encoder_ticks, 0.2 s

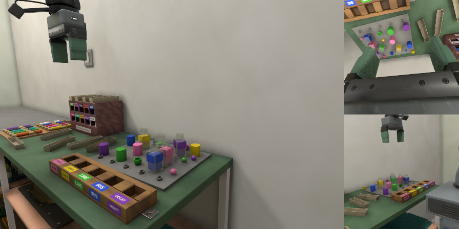R joints -22 -1 109 0 72 22, 395 133 312, 0 0 -100, 0 100 0, 94. Torso joints 509. Base. Camera 143 -418 250, 77 61 -18, 62 -78 -1
1801,2033,3287,2048,2872,2295,94,509,0,0,2048

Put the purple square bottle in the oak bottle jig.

1841,2066,3282,2048,2844,2266,54,509,0,0,2048
